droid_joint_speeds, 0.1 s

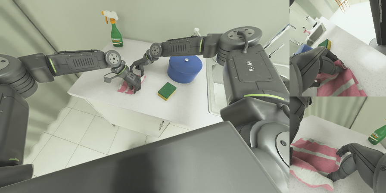R joints 94 38 -115 87 121 -31 -8, 559 -84 925, -23 25 -94, 73 68 0, 64, tips 13 1 105, 20 76 105, 6 78 105, -8 34 55, -18 33 50. L joints 93 18 -109 89 129 -53 -69, 436 -48 933, 1 0 -100, 53 85 0, 0, tips 11 -30 105, 21 -41 105, 3 -41 106, -9 -36 47, -18 -35 42. Torso joints 731. Camera 119 -19 1386, 50 -14 -86, -26 -97 0

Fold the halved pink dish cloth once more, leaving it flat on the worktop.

[-0.03, 0.06, 0.04, 0.04, 0.01, 0.00, -0.08, 0.21, 0.000, 0.013, 0.000, 0.000, -0.011, 0.000, 0.001, -0.025, -0.003, 0.000, 0.000, 0.000, 0.000, 0.000, 0.000, 0.00, 0.00, 0.00, 0.00, 0.00, 0.00, 0.00, 1.00, 0.000, 0.000, 0.000, 0.000, 0.000, 0.000, 0.000, 0.000, 0.000, 0.000, 0.000, 0.000, 0.000, 0.000, 0.000, 0.000]
